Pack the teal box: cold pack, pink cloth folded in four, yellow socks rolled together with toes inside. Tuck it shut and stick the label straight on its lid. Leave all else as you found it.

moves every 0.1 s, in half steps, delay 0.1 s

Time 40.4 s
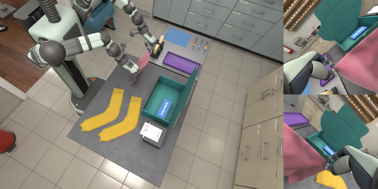C563 R504675379511599508589494454000t513533603i514546604m506538553r491536547e421609354 L527675428501599486408506538000t513465602i514452604m505463553r492464547e447594467

R523422491493494490500 L525422490498506490500
R518442495494496492500 L520440493499504491500
R512464496497498495500 L512462496498502494500
R503482498 L503482498
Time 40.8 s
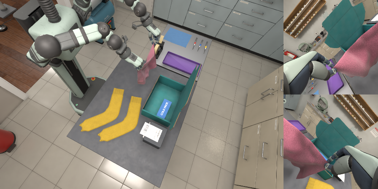C563 R509660377516599504590487458000t513533603i514546604m506538553r491536547e419605356 L532660426508599485410513541000t513465602i514452604m505463553r492464547e444592469

hold
hold
hold
R498500501
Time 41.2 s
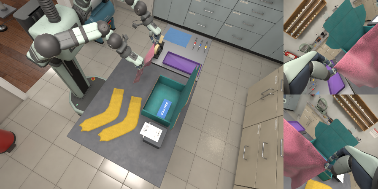C563 R510659377517598504590486458000t513533603i514546604m506538553r491536547e418605357 L532659426508598484410514541000t513465602i514452604m505463553r492464547e444592470

hold
L496500501
hold
hold
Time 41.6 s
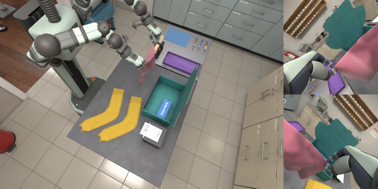C563 R510659377517598504590486458000t513533603i514546604m506538553r491536547e419605357 L532659426508598484410514541000t513465602i514452604m505463553r492464547e444592470

hold
hold
hold
hold
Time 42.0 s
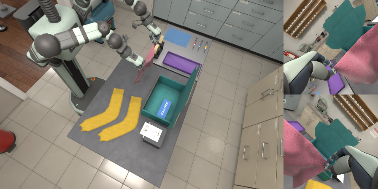C563 R510659377517598504590486458000t513533603i514546604m506538553r491536547e419605357 L532659426508598484410514541000t513465602i514452604m505463553r492464547e444591469

hold
hold
hold
hold
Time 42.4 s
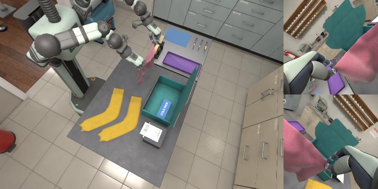C563 R510659377517598504590486458000t513533603i514546604m506538553r491536547e419605357 L532659426508598484410514541000t513465602i514452604m505463553r492464547e444591469

hold
hold
hold
hold
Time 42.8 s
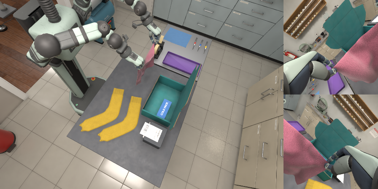C563 R510659377517598504590486458000t513533603i514546604m506538553r491536547e419605357 L532659426508598484410514541000t513465602i514452604m505463553r492464547e444591469

hold
hold
hold
hold
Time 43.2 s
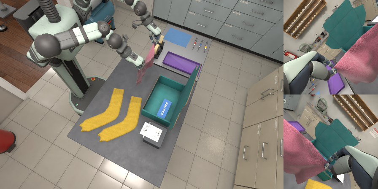C563 R510659377517598504590486458000t513533603i514546604m506538553r491536547e419605357 L532659426508598484410514541000t513465602i514452604m505463553r492464547e444591469

hold
hold
hold
hold
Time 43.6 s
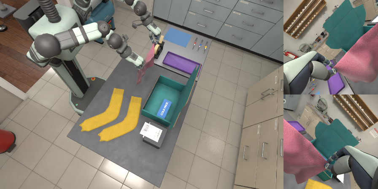C563 R510659377517598504590486458000t513533603i514546604m506538553r491536547e419605357 L532659426508598484410514541000t513465602i514452604m505463553r492464547e444591469

hold
hold
hold
hold
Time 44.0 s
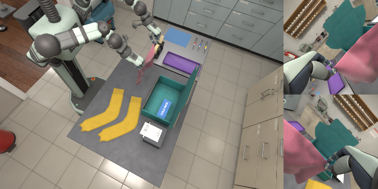C563 R510659377517598504590486458000t513533603i514546604m506538553r491536547e419605357 L532659426508598484410514541000t513465602i514452604m505463553r492464547e444591469

hold
hold
hold
hold
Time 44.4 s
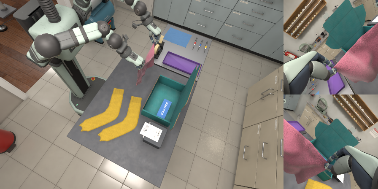C563 R510659377517598504590486458000t513533603i514546604m506538553r491536547e419605357 L532659426508598484410514541000t513465602i514452604m505463553r492464547e444591469

hold
hold
R503514498499500498500 L503514498500502497500
R508532497498500497500 L508534497
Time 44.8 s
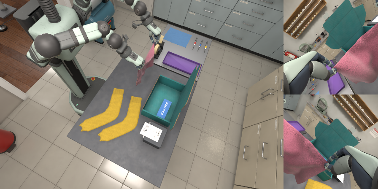C563 R510659377517598504590486458000t513533603i514546604m506538553r491536547e419605357 L532659426508598484410514541000t513465602i514452604m505463553r492464547e444591469

R509554496 L509554496499500498500
R505566497499500498500 L506566498498498497500
R486566505500500500500 L486566505500500500500
R466560514502500503500 L466558514502500503500
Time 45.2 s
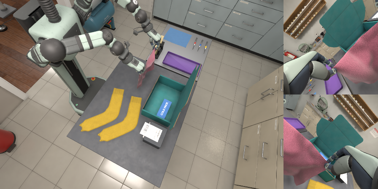C563 R512671376518598503590484458000t513533603i514546604m506538553r491536547e422609355 L534672425510598484410516541000t513465602i514452604m505463553r492464547e448595467

R451550520503500505500 L450548523502500506500
R444544525503500505500 L442544526502500506500
R442542526503500508500e502512489 L442544526503500508500
R444544525503500508500 L445544526505500507500
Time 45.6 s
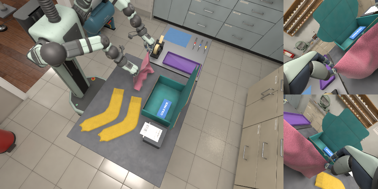C563 R502682380515599505590488458000t513533603i514546604m506538553r491536547e422610353 L524682430506599486410511542000t513465602i514452604m505463553r492464547e448594467

R444546525503500508500 L445546526505500507500
R444546525503500508500 L444546525503500508500
R445548526502500506500 L444546525502500506500
R447550525502500506500 L447548525502500506500
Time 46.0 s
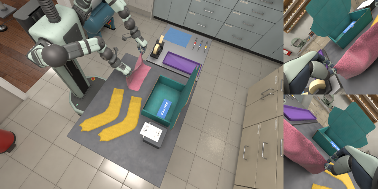C563 R490692386510599507591494458000t513533603i514546604m506538553r491536547e422612352 L513692435501599488409506542000t513465602i514452604m505463553r492464547e446594468

R448550524502500506500 L448550524502500506500
R450548523503500505500 L450548523502500506500
R459540519503500505500 L457540518503500505500
R468530513 L468530513502500503500
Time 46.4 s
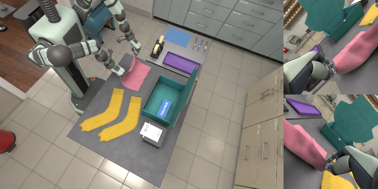C563 R480703391506599509591498458000t513533603i514546604m506538553r491536547e426614354 L502703440497599490409501542000t513465602i514452604m505463553r492464547e448595468

R481516508501500502500 L481516508
R492504503
hold
hold
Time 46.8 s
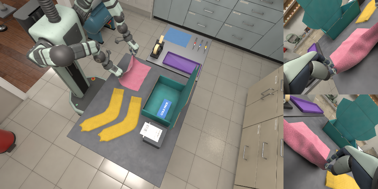C563 R477706392505599510591500458000t513533603i514546604m506538553r491536547e427616355 L499706442496599490409500542000t513465602i514452604m505463553r492464547e450596467

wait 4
R497500500
hold
hold
hold
R514498495498500497500 L515500494499500496500
R534500489496500491500 L534500489496500491500
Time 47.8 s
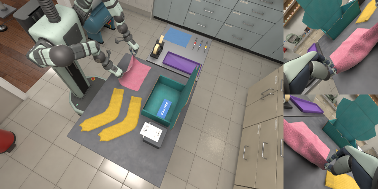C563 R477706392505599509591500458000t513533603i514546604m506538553r491536547e427616355 L499706441496599490409500542000t513465602i514452604m505463553r492464547e450596467

R552502483494500487500e515522497 L551502482494500487500
R559504480494500485500 L561504479492500486500
R560510477494502485500 L563510478494502485500
R556518478494502485500 L558518479494502485500
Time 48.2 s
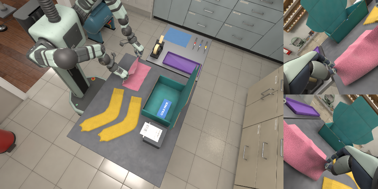C563 R489707388514599505590489458000t513533603i514546604m506538553r491536547e430619354 L511707437505599486410511542000t513465602i514452604m505463553r492464547e455600466

R551524479492502486500 L551526479492500486500e539546482
R545532481494500487500 L546532478494500487500e538550481
R536538482496500491500 L536536482
R525540487500500497500 L525540487
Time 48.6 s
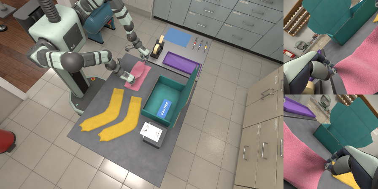C563 R500713383523597500588479458000t513534603i514546604m506538553r491536547e434626355 L523713432514597482412521542000t513465602i514452604m505463553r492464547e463609464

R511542495505500507500 L511542495503500505500
R498542501509500516500 L500542500508500514500
R492536503512500524500 L494534502512500524500
R494526502512500528500 L493526500512500528500
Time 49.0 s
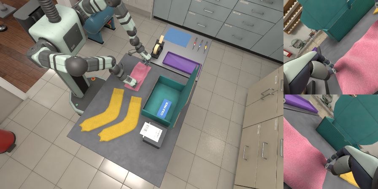C563 R502722382516599504590487457000t513534603i514546604m506538553r491536547e436632355 L525722431507599485411513543000t513465602i514452604m505463553r492464547e468616462

R494512502509500520500 L494514502509500520500
hold
R498498501t500502500i500498500m500500502r500500501 Lt500500501i500502500m500500502r500500501
Rt500497501i500502501m500499503r500498505 Lt500506501i500498501m500500503r500501504
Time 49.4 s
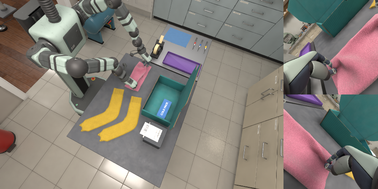C563 R501725382504599510590500457000t513533603i514546604m506538553r491536547e436633354 L524725431495599491410500543000t513465603i514452604m505463553r492464547e469618461

Rt500491501i499508501m500499508r500498507 Lt499510501i499494501m500501507
Rt500490501i499509501m500499504r500499505 Lt500510501i499493501m500501505r500502506
Rt500493501r500500504 Lm500500503r500501504
Ri500503500m500500502 Lm500500502r500501504
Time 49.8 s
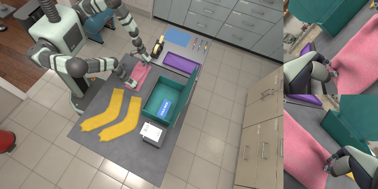C563 R501725382504599509590500457007t513525604i513554605m506537559r491534554e436633354 L524725432495599491410500543007t513474604i513446605m506464559r492466553e469618461

hold
Ri500501500 Lt500502500i500499500m500500502r500500501
R497498500t500497500i500503500m500500502 Lt500503500i500497500m500500502
hold
Rt500498500
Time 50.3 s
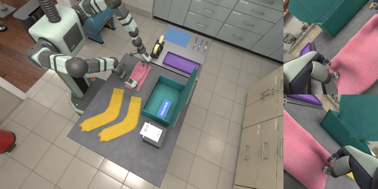C563 R501725382504599509590500457012t513522605i513557605m506537562r491534555e436633354 L524725432496599491410500543012t513478604i513443605m506464562r492466556e469618461

Rt500499500i499501500 Lt500502500i500499500
Rt500497500i499503500 Lt500503500i500497500
hold
Ri500502500
hold
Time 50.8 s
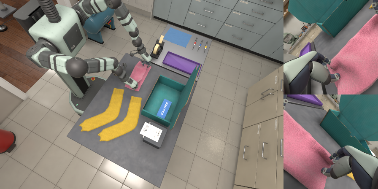C563 R501725382505599509590500457017t513519605i512560605m506537562r491534555e436633354 L524725432496599491410500543017t513481604i513440605m506464562r492466556e469618461

hold
R498496501 L497496500
R498480501 L497480500
R498462501t500499500i500501500 L497462500500502500500t500502500i500499500
R498442501500492500500t500497500i500503500 L491442494500508500500t500504500i500497500
R498434501499482498500e475468481 L484434484502518499500t500503500
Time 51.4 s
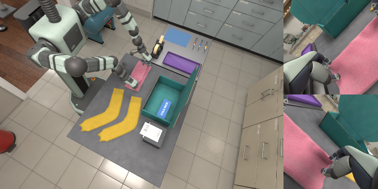C563 R501721382505599509590500457018t513518605i513561605m506537562r491534555e435631354 L524721431495599491410500543018t513482604i513439605m506464562r492466556e467615461

R504448502497464500500e471478469 L470448467500536497500
R508472501496448498500e475496464 L456474455500552497500
R513490501496440498500e479506463 L454490449500560497500
R513496501496438498500e484510470 L456494448501560494500
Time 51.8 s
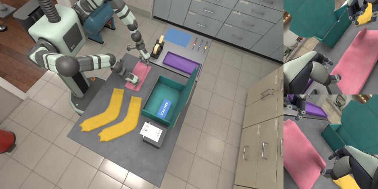C563 R502711383503600508598499480022t512516605i513563605m506537562r491534555e430626348 L518711425495600492423501564022t512484604i513437605m506464562r492466556e463609463

R511496502496438498500e489512478 L452496448501560494500
R507496503496438498500e497516485 L449496448500562497500
R507496503496438498500 L450494450500562497500
R510496503496438498500 L452496448501560494500
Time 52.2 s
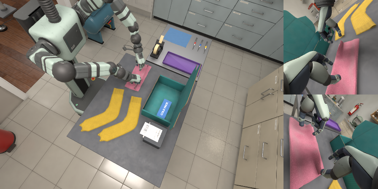C563 R505710383500600506597498525022t512516605i513563605m506537562r491534555e427628343 L509710414496600496459502591022t512485604i513437605m506464562r492466556e463611460

R511496505495438496500 L452498448502560496500
R510496503495440496500 L452496448500560497500
R510496503496438498500 L450494450500562497500
R508496504496440498500 L451496451499560496500
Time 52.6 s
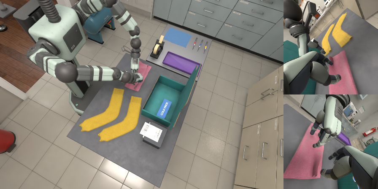C563 R507710383500600503576498565022t512516605i513563605m506537562r491534555e429630345 L499710403497600499502501600022t512485604i513437605m506464562r492466556e463614455

R507496503496448498500 L458496458500552497500
R504498502497460500500 L464498466500540497500
R502498503498478501500 L480498482500522497500
R498498504500492500500 L492498496
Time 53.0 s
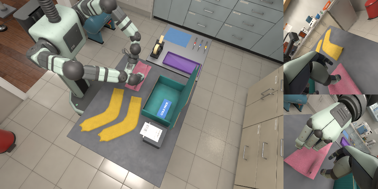C563 R510709383500600500546500589022t512516605i513563605m506537562r491534555e434633350 L490709394500600500540500592022t512485604i513437605m506464562r492466556e463619450

R497498502
hold
hold
hold
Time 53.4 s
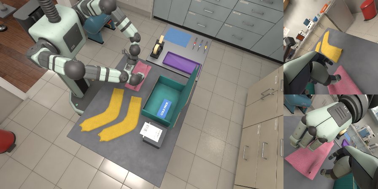C563 R510709383500600500543500591022t512516605i513563605m506537562r491534555e435634351 L489709393500600500543500590022t512485604i513437605m506464562r492466556e463619449

hold
L500498503
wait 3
R496500501501514502500 L510500515500486503500t500504500i500497500
R494502499503530500500 L522502528498470504500t500506500i500494500
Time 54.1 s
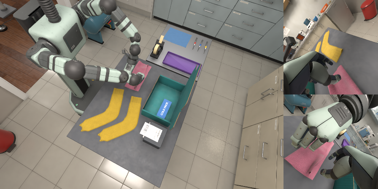C563 R510709383500600500543500590022t512516605i513563605m506537562r491534555e435634351 L490709393500600500542500591022t512485604i513436605m506464562r492466556e463619449

R493504497504546502500 L536504541498454504500t500506500
R492504499507554503500 L541506547499446506500
R492504499507558503500e480502472 L544508552497442507500
R493506497507558503500 L547506553497440507500
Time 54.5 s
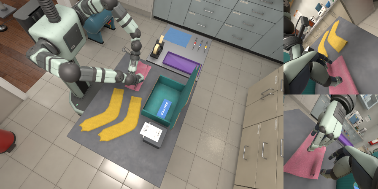C563 R508711383499600505571497570022t512516605i513563605m506537562r491534555e431632346 L498710402496600498509502600031t512491604i513431605m506464562r492466556e464617454

R492506496507558503500 L547506553497440507500
R492506496507558503500 L543506551497442507500
R492506499505558504500 L543508551497442507500
R492506499505558504500 L544506552499442506500
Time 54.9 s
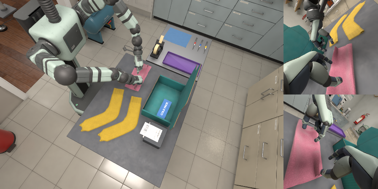C563 R507712382500599510594496533022t512516605i513563605m506537562r491534555e427631342 L508712412493599493465504594031t512491604i513431605m506464562r492466556e466614461

R492506499507558503500 L544506552499442506500
R490506497507558503500e511506509 L544506552497442507500
R492506496507558503500 L544506549497442507500
R492508496507556503500 L542508549499442506500
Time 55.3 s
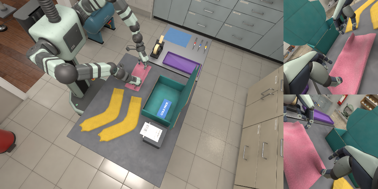C563 R506714381503599514600498491022t512516605i513563605m506537562r491534555e428631343 L518714423491599488429502570031t512491604i513431605m506464562r492466556e467612466

R492506499506548501500 L535506544498450504500
R493504500504538502500 L527502532498462504500
R496502501501522502500 L515500518500478503500
hold
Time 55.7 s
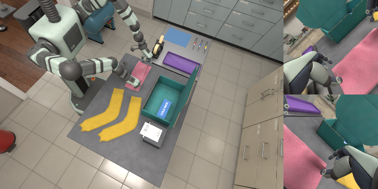C563 R505715381507598516591500460022t512516605i513563605m506537562r491534555e432631348 L525715431492598484410500543031t512491604i513431605m506464562r492466556e467612467

R497498500500502500500
hold
hold
hold
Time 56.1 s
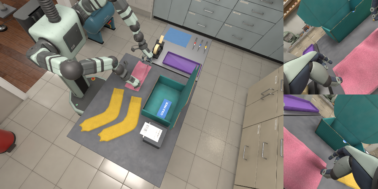C563 R505715381507599516591500458022t512516605i513563605m506537562r491534555e432631349 L525715431492598484409500542031t512491604i513431605m506464562r492466556e467612467

hold
L497500500
hold
hold
L497498500
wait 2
R497512500 L500510503
R497526500 L501524504
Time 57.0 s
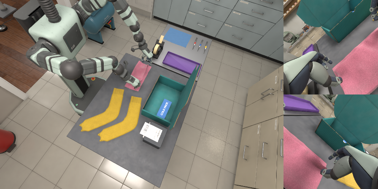C563 R505715381507598516591500458022t512516605i513563605m506537562r491534555e432631349 L525715431493598484409500542031t512491604i513431605m506464562r492466556e467612467

R498538501 L501536504
R497542502 L501540504
R497540500 L498536504
R498530501 L497526502
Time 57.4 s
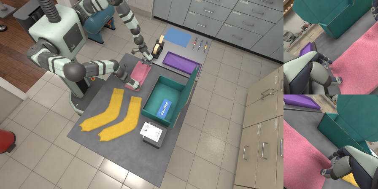C563 R505724381507599516591500458022t512516605i513563605m506537562r491534555e434635349 L526723432492598484409500542031t512491604i513431605m506464562r492466556e470617466

R497514500 L497514500
R494506502t501499500i500501500 L497504500t500501500i500499500
Rt500497500i500502500 L496504501t501502500i500498500
R494506502t500497500i500501500 L494504502t501502500i500499500
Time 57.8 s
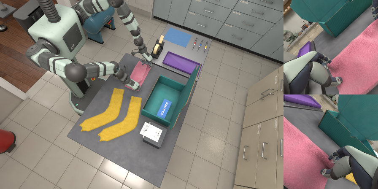C563 R505726381508598516591500458021t513516604i513564605m506537562r491534555e435637349 L525725432493598484409500542031t512491604i513430605m506464562r492466556e472620466

R492506503t500493500i500503500 L492504503t501505501i500497500
R491506504t500494500i500501500 L492502503t501503501i500499500
R491506504t500490500i500505500 L491504504t500507500i500496500
R491506504t500493500i500502500 L491504504t500505500i500499500
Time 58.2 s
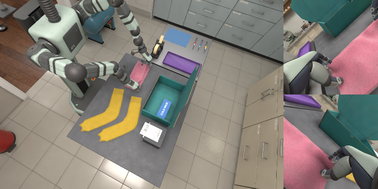C563 R504726381508598516591500458024t513515604i513565605m506537562r491534555e435637349 L525725432493598484409500542034t513493605i513428605m506464562r492466556e472620466

R490504502t500489500i500506500 L491504504t499508500i500496500
R490504502t499492501i500503500 L492504503t499506500i500498500
Rt499489500i500507500 L492502503t499508499i500495500
R492504503t499488500i500509500 L492502503t499507499i500495500
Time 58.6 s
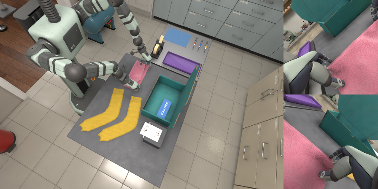C563 R503726382508598516591500458032t514508604i513569605m506537562r491534555e435637349 L524725433492598484409500542043t513500605i513425605m506464562r492466556e471619466

Rt498490499i500505500 Lt498506499
R494504502i500501500
Ri500498500 L497502502
Rt499500500 Lt499499500
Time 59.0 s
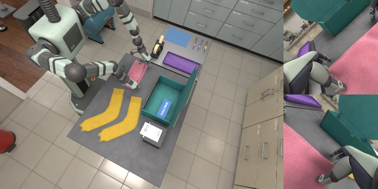C563 R503726382507598516591500458045t513498604i513575605m506537562r491534555e435637349 L523726433492598484409500542052t512506604i513420605m506464562r492466556e471619466

R494502499499500498500t499502501 L497500502500500497500t500497501i500501500
R493500500495504489500t500505501 L493496505496496491500t500496501
R490498500489510478500t500508501i500495500m500500499r500500499 L492494506492492481500t500492502i500506501m500500499r500500499
R488496501486512473500t500502500i500499500m499500500r501500500e511514512 L490494507490492475500t500497500i500501500m499500500r499500500
